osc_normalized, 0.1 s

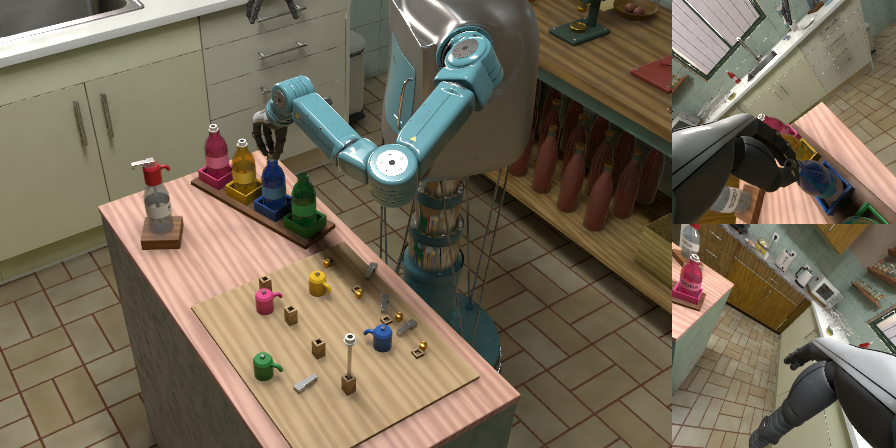R 357 -426 1124, 0 0 -100, 100 0 0, 96, tips 15 -12 123, 21 106 124, 4 106 125. L 441 102 1055, -1 0 -100, -50 86 0, 11, tips 15 -34 125, 24 -59 125, 7 -62 125. Base. Camera 609 1622 2098, -16 -76 -63, -98 20 0

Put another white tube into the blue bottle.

[0.000, 0.000, 0.000, 0.000, 0.000, 0.000, -1.00, 0.000, 0.000, 0.000, 0.000, 0.000, 0.000, 0.000, 0.000, 0.000, -0.003, -0.003, -0.008, 0.000, 0.000, 0.000, 1.00, 0.000, 0.000, 0.000, 0.000, 0.000, 0.000, 0.000, 0.000, 0.000, 0.000, 0.000, 0.000]
